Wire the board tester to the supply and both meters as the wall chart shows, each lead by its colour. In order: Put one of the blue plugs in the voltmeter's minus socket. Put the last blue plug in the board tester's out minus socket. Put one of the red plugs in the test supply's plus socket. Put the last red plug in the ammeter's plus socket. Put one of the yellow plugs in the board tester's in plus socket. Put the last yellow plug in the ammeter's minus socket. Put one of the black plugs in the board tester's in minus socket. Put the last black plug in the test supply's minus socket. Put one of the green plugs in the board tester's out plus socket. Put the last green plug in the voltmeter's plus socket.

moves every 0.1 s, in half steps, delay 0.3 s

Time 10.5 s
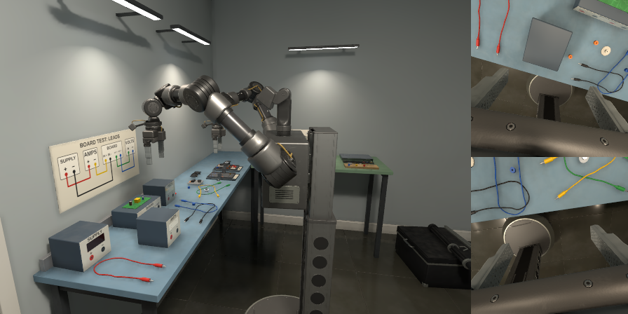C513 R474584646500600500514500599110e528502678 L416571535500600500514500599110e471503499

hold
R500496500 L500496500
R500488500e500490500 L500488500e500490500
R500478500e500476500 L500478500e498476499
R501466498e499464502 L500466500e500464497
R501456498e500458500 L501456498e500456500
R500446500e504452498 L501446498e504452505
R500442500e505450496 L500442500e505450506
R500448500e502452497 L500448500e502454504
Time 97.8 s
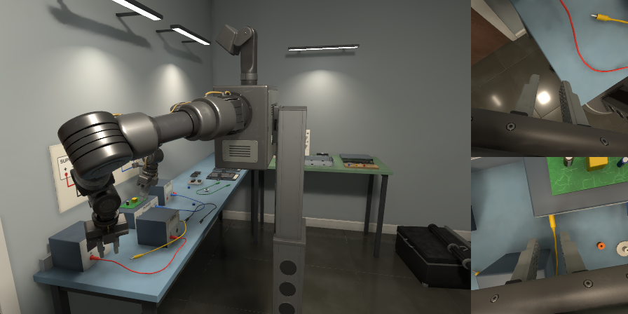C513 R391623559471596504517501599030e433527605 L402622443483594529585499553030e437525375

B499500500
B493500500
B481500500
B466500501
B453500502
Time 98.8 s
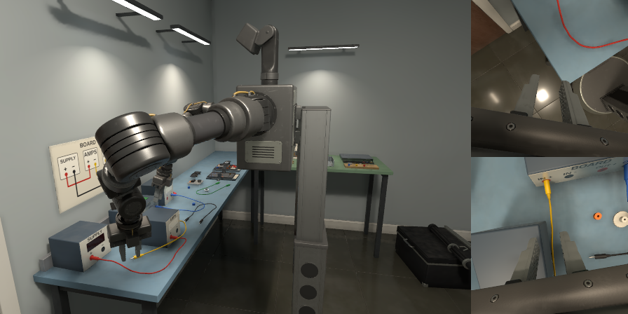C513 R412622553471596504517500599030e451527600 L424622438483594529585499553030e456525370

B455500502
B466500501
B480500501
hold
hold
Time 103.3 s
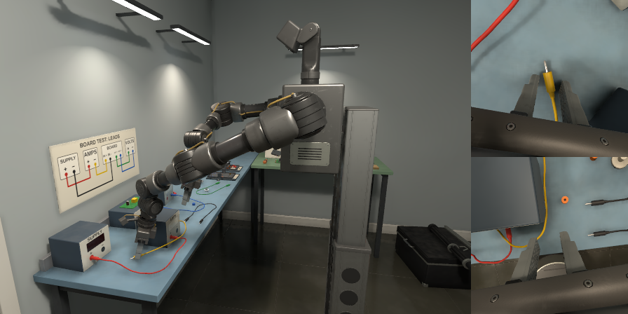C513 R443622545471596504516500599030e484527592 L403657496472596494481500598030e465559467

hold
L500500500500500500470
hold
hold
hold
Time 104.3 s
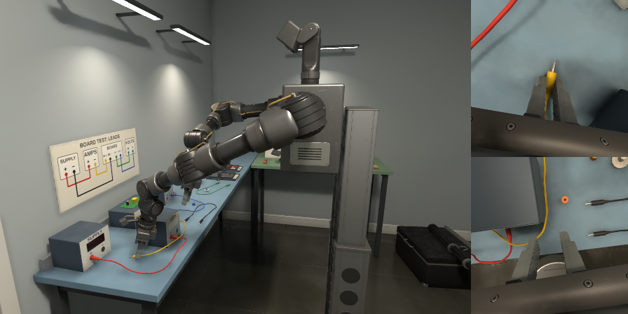C513 R443622545471596504516500599030e484527592 L403658496471595494481501598011e466560469

R444486484499448514485 L523406503500526510500
R437484484498440516500e505488519 L533396513500538513500
R431482485497434518496e503486515 L546390525501550516500
R429486483494432518500e505496514 L558396540502562517500
R437496484492438517495e504510508 L563410549503568515500
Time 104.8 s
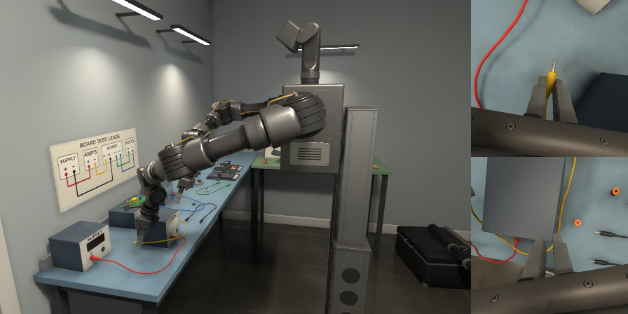C513 R431620542463592491478500598011e485525594 L407639497464593499498500600011e456549447

R445510483490446513500e502522497 L566422556504570511500
R455526486491454511500e498530483 L566430559505570509500
R467534490494466508500e499536479 L569438561505572509500e497478468
R484538495496482505500 L572450563507572508500e500488474
R495532496499492502500 L580474570506572505500e500498493
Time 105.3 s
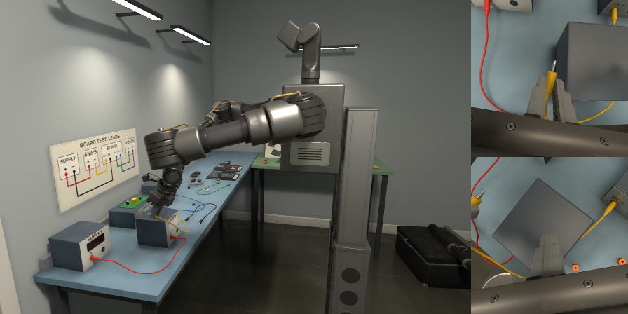C513 R415620538462586466433500575000e485528594 L422617509459588524551500586011e453537433

R501524498 L583504572504570501500
R500514500 L586542572500566500500
R499514502 L581572568497556498500
R499512502 L575592553492534497500
R500512500 L570602537488506496500e519562567
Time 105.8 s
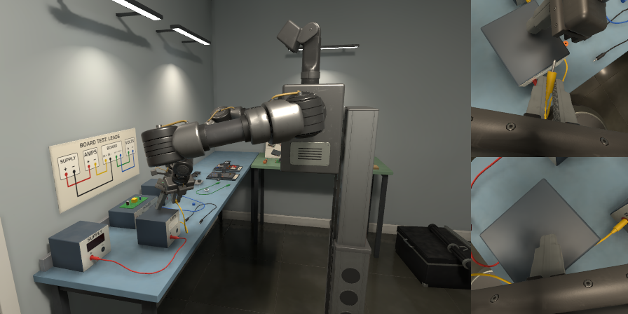C513 R413627537464585462427500568000e485534591 L439612524476585546588500547011e453536431

R500514500 L556590513488474496500e522560557
L537570491489448494500e523554543
L519546479489434494500e519542537
L509532479490430493500e520534546
L503520487490430493500e520526556
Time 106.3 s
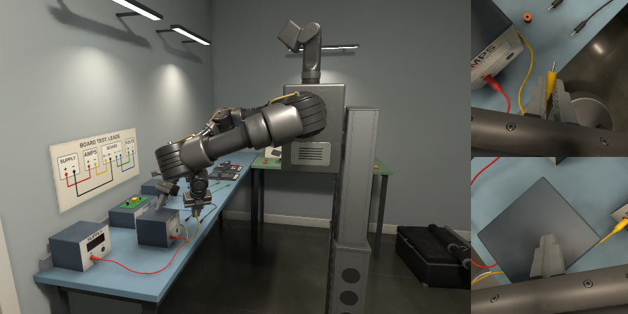C513 R413628537463585461427499568000e485535590 L456634533483589541592500539011e457550445

L499512492492430491500e521518561
L493510500492432491500
L485516503493440490500
L477528510495450491500
L467542513498464493500
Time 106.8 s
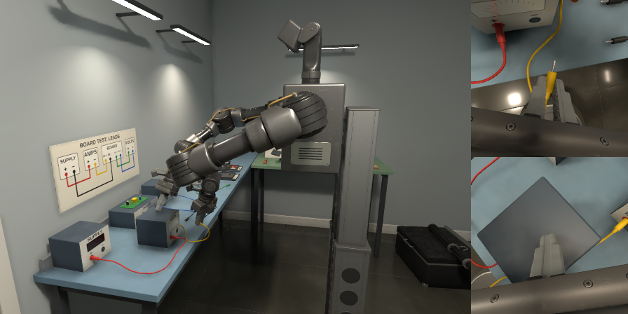C513 R413628537463585461427499568000e485535590 L459640529470594518549499587011e463559460

L466546514500478497500
L472540514500490500500
L481524511
hold
L496504499
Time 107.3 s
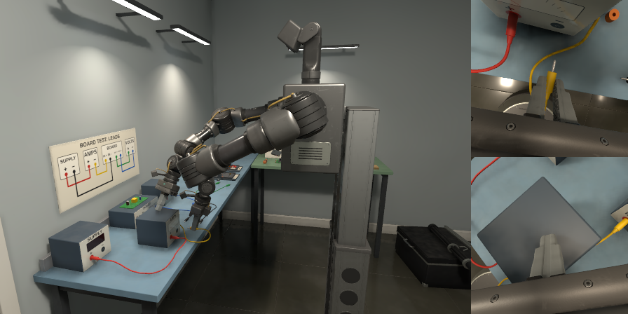C513 R413628537463585461427499568000e485535590 L453648532471596507523500597011e467562468

hold
hold
hold
hold
L494502501
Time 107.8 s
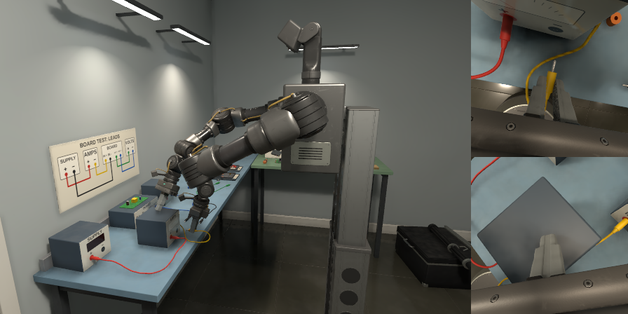C513 R413628537463585461427499568000e485535590 L452650533471595507523500597011e468563470

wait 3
R500516500 L490502500
R500518500 L483502499
L478504499
R500520500 L476504499500500497500
R500522500 L473506499
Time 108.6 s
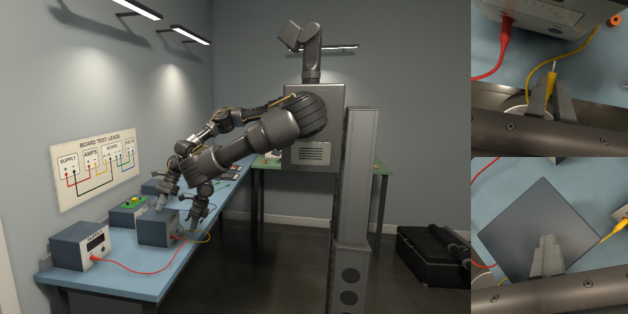C513 R413628537463585461427499568000e485535590 L451650533471595507523500597011e468563470

R500524500 L473504502
L476504502
R500526500 L475502503
R500528500 L476504504
R500530500 L479504504
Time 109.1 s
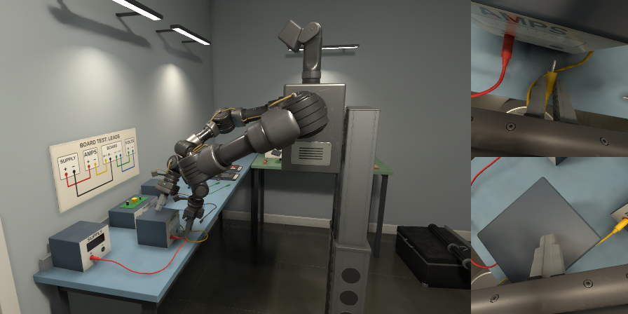C513 R413628537463584461427499568000e485535590 L446651533472596507523500597011e468562470

L482504504
R500532500 L485502503
L488502503
hold
hold
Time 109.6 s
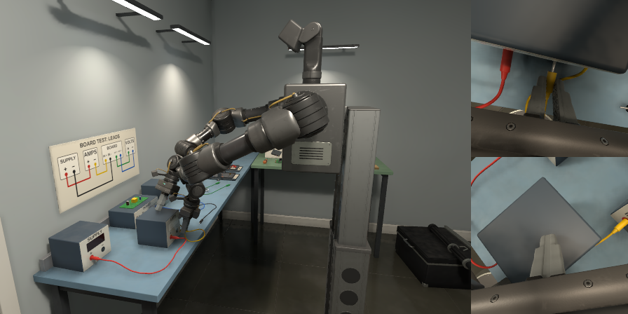C513 R413628537463584461427499568000e485536590 L441651533472596507523500597011e468561472

L488502503e496492502
L481502505
L475502506
L475502506
L475502506
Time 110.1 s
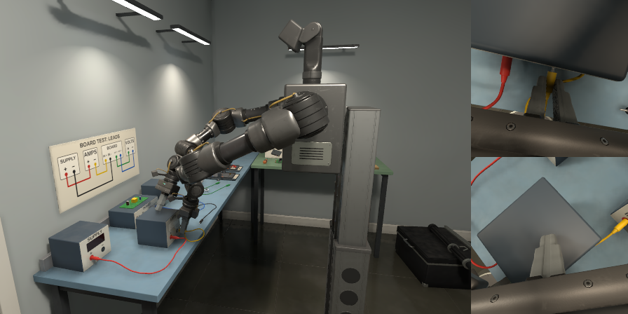C513 R413628537462584461427499568000e485536590 L440651533472596507523500597011e468561473

L471502508
L470502507
L472500506
L472500506
hold
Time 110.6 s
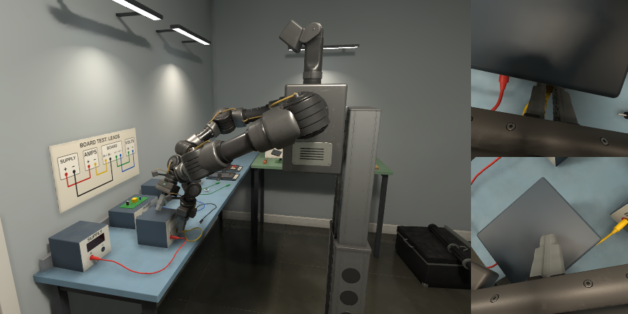C513 R413628537462584461427499568000e485536590 L438651534473596506523500597011e469560475

hold
L481500505
L489500501
L496500499
R500530500 L500500500502500504519
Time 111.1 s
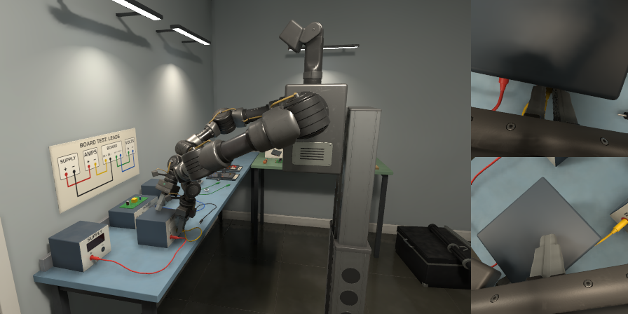C513 R413628537462584461427498568000e485536590 L438651534474596506523500597011e469560476

R502516501 L500500500
R502500501
R502480501
R501460498 L503496500
R501446498 L518476496500502500500
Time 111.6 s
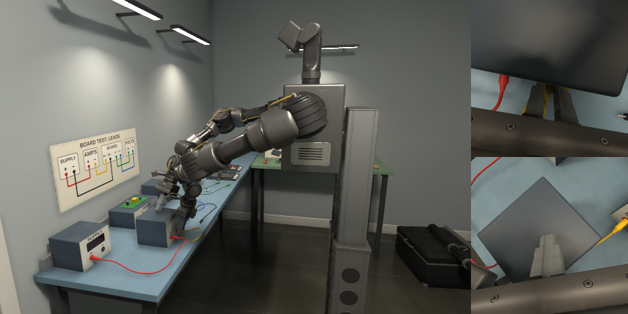C513 R413628537463584461427499568000e485535591 L438651534472596507523500597021e468560474

R503452500e500458510 L533456493500506500500
R500460500 L554442486500518500500
R500472500 L566436483500532500500e471474452
R500484500 L556430483501544498500e468462453
L536426490500548500500
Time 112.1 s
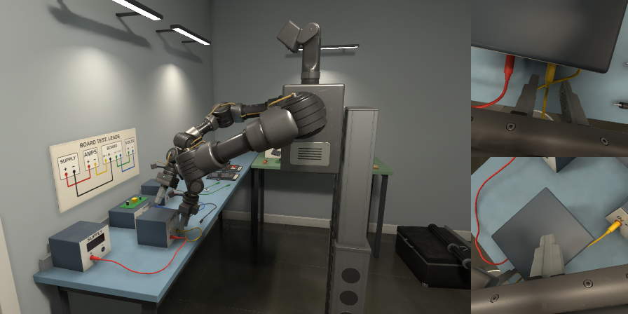C513 R413618537464585462427499568000e485528593 L442645533472596508526500597030e466559471

L518430496498546499500
L508440499498540499500e476448482
L503452500498530499500e479444489
L501466498498522499500e483452492
L500480500e490474493
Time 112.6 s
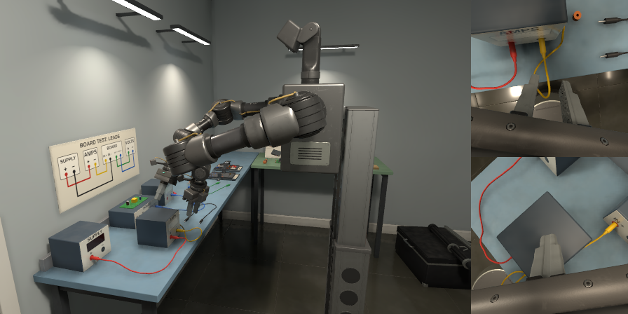C513 R413615537464585462427500568000e484525594 L452626531477596518561500579030e458547460

L500492500501504498500
hold
L500502500500500500500
hold
L502500501 B503500503
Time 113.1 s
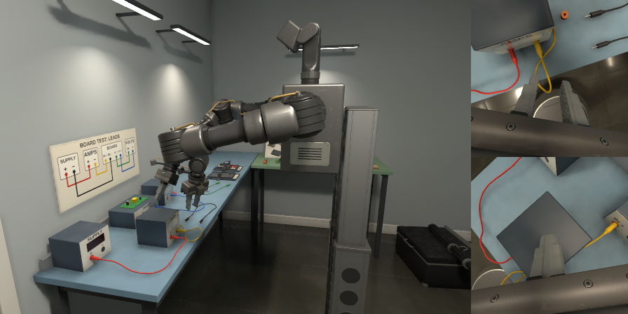C513 R413615537464585462427500568000e484525594 L452622531479596521569499573030e456541459

B512500512
L500500500 B525501525
R494504495 L492504497 B538501538
B547502546
L491506495 B555503554
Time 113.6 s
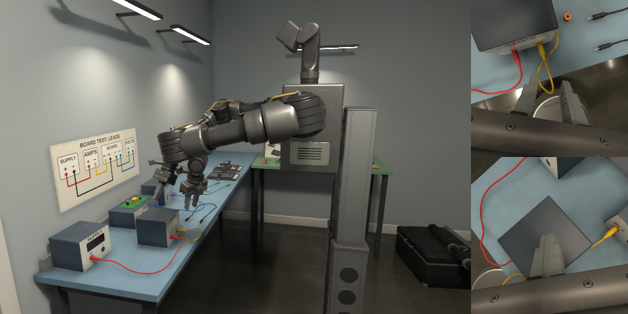C513 R409614533465585460425499566000e476525592 L448621527478596519566500575030e453541455

R495504496 B559503558
B559503557
B556503555
B550502550
B541502540
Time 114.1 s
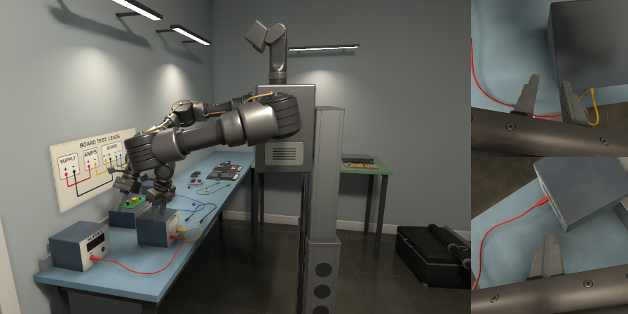C513 R378615505473585455414500552000e441525578 L418622507475596516552499585030e439541440

B530501530
R508494503 B517501518
R507492508 L508494506
R508494509
hold
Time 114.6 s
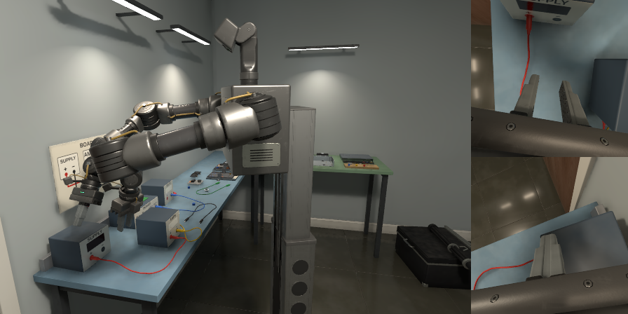C513 R357616477480585452407500538000e406525557 L396622485474596512538499592030e427541421

hold
hold
R514508518501500498510 L502502471500504500500 B500500500
R537510547504498498515 L512498446500508500500
R563512576504498498500 L520496419500510500500
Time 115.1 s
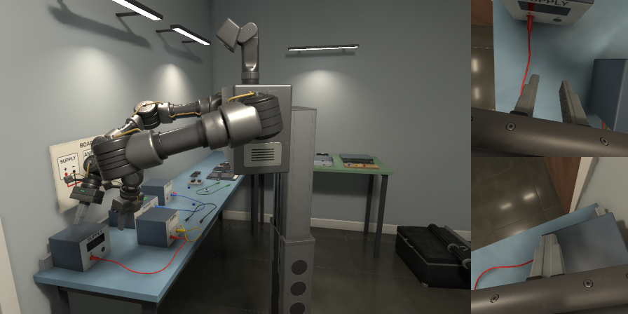C513 R358615478480585451407500538000e404525557 L397621486473596511538500593030e426541420

R574516590507496498517 L523496402500512500500
R580522599507496498500e508488595 L522498386500514500500
R580522599508496496505e513486591 L522500380500516500500e550488377
R583518599506498495500e521502600 L522500380500516500500e556484384
R585512603506496495500e528508605 L524498384500516500500
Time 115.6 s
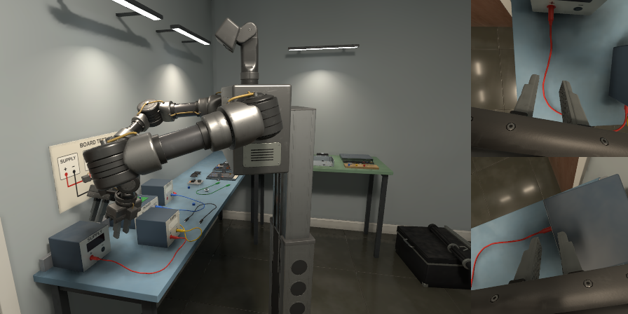C513 R372619496482587455407499536024e404523575 L401621466474596514546500589030e432541398

R587508607507496498500 L523498394500514500500
R583502605507496498500 L520498409500512500500
R585502603508496496500e546506601 L515498421498510499500
R583502602508496496500 L511500433500508500500
R583506605508496496500 L509500449500506500500
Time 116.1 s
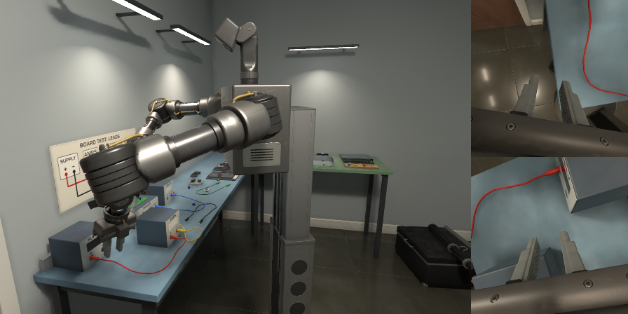C513 R393622522485590459406500533029e411523600 L406621438476596517557500582030e447538373

R583512605508496496500e568516598 L508500463500504500500
R581526601508496496500 L505498481
R578540598507498498500
R575554593507498498500e579538571
R573562589507498498500e581540565
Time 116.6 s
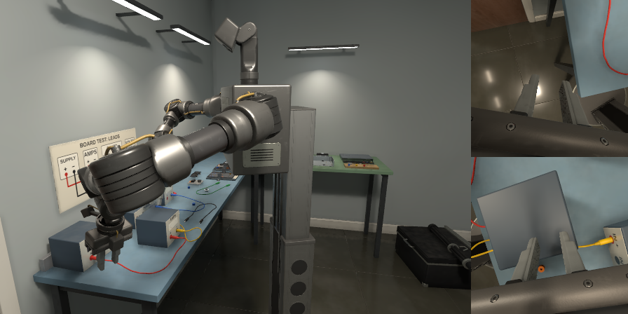C513 R414624547489593465405500530029e427527625 L409621426477596518561500579030e455537364

R566562581505496496500
R559556574506496499500
R551548562504498498500
R541540552504500498500
R531530539e541518519
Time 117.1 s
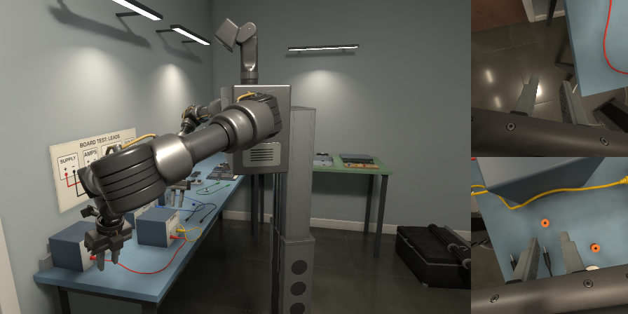C513 R429637567491595469404500528029e442533638 L408621427477596518561500579030e455537364

R524522528503498500500
R512512517
hold
hold
hold
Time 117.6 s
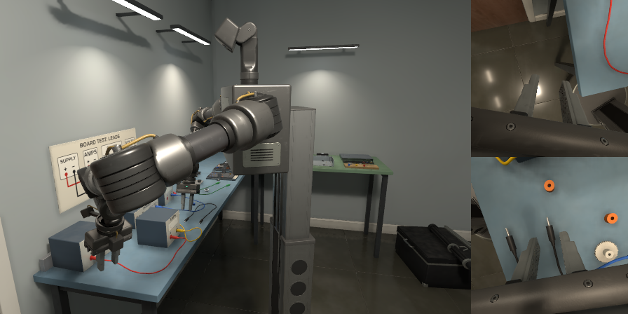C513 R438646578493596472404500527029e454537644 L408621427477596518561500579030e455537364

hold
hold
L502498501
hold
hold
hold
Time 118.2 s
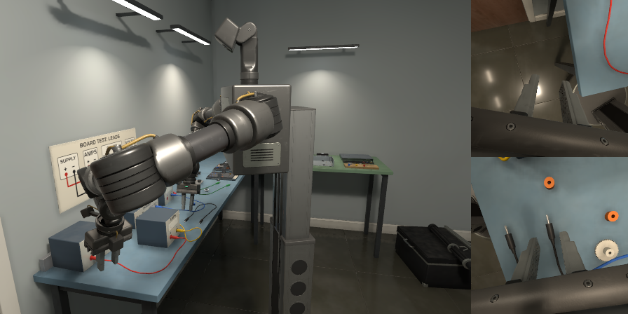C513 R438646578493596472404500527029e454537644 L408621427477596518561500579030e455537364

R501516498 L502500501
R501532498500500500497
R501542498
R497542498
R498538496499500502500
R500530497
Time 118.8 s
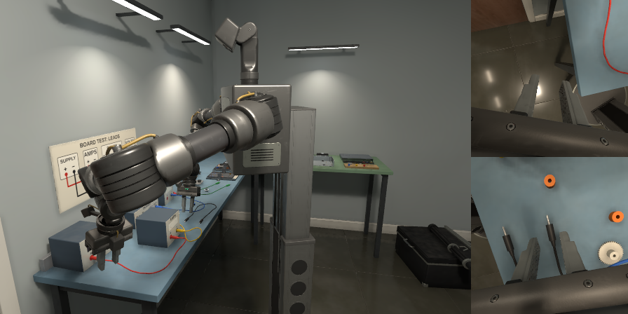C513 R438651578493596472404500527026e452540643 L409620427477596518561500579030e455537364

R500522497
R500516497
hold
R500502500
hold
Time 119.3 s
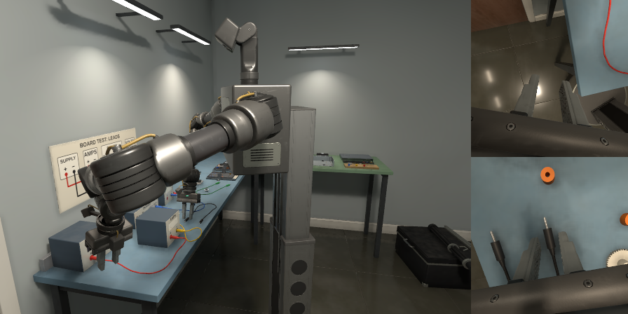C513 R438658577492595471404500527026e451545640 L409620427477596518561500579030e455537364

R500500500500500500474
hold
hold
hold
hold
hold
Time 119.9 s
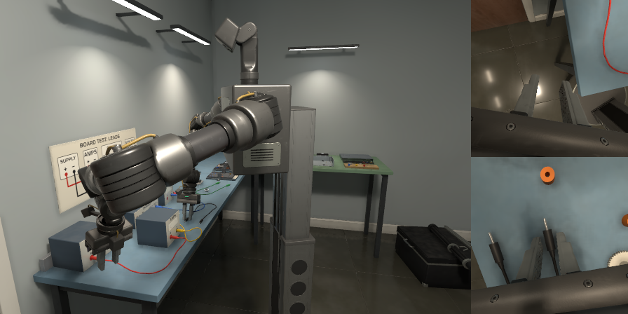C513 R438658577492595471404500527014e450546640 L409621427477596518561500579030e455537364

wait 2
R502470501
R503436502
R514404508496504502500e541436542
R532392517490508503500
R557392531484516505500
R573400543480520507500
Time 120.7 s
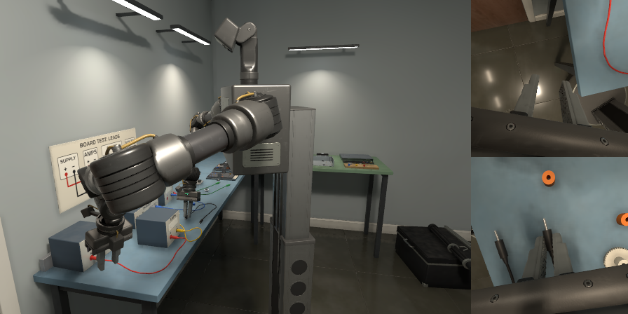C513 R438650577492595471404500527011e454539644 L409621427477596518561500579030e455537364

R577400547474520510500
R564394542471516511500
R532380524474504510500
R496370505477492510500e622442496
R470366490481484508500e579462493
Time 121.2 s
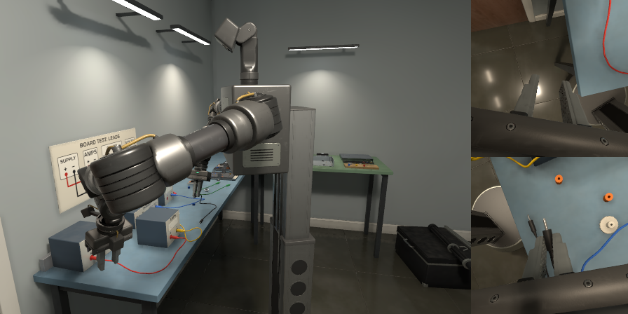C513 R451627585483590461408500538011e482523656 L409620427477596518561500579030e455537364

R458368485481482505500e545474494
R455368486482478504500e520482497
R455368483484478505500e504490501
R459366481484482505500e498500499
R463364476484488505500
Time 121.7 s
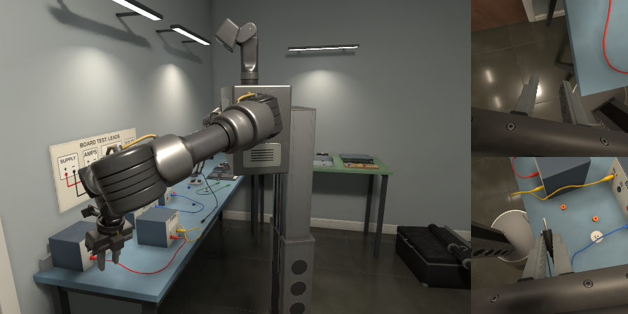C513 R449593586480579442405500532011e511509656 L409621427477596518561500579030e455536364

R470364474485494503500
R472362471486500502500
R479362469486504502500e488510503
R482362468488506503500
R483360467488508503500
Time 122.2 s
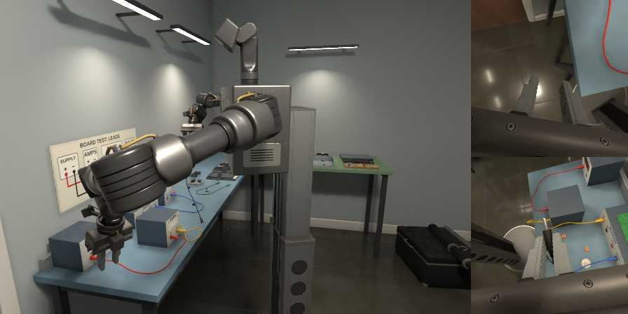C513 R441563582484571432402499522011e511508656 L409621427477596518561500579030e455537364

R483362467488510503500
R481362465488510503500
R483362467488508503500
R483372469488506503500
R484384472490506503500
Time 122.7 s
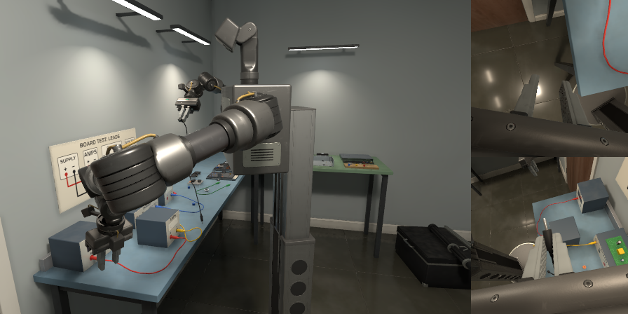C513 R436526574477564426404499529011e501510657 L409621427477596518561500579030e455537364

R486400476490506503500e361494474
R489416479493506502500e394478474
R493438482496504502500e437470480
R500454487496504502500e462472483
R500474493497502500500e485486493
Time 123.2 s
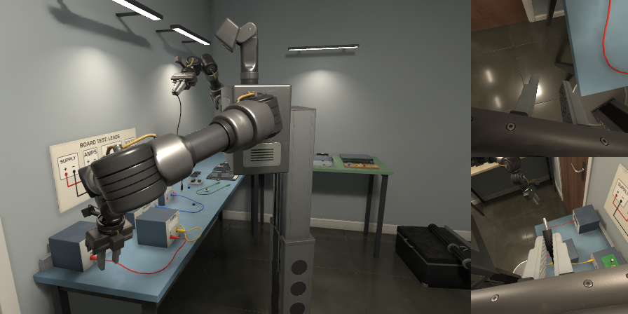C513 R432498568471557423406500535011e471509653 L409621427477596518561500579030e455537364

Re497492498
hold
hold
R500500500
hold
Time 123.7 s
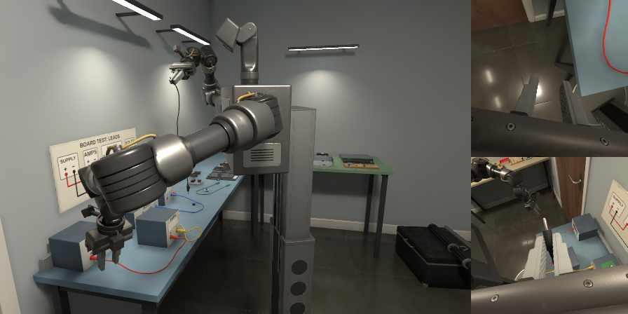C513 R432490565469555422407500537011e466505651 L409620427477596518561500579030e455536364

hold
hold
R490498470495498504500e500500500
R482498435489498504500e490500497
R473498401482496507500e464500485
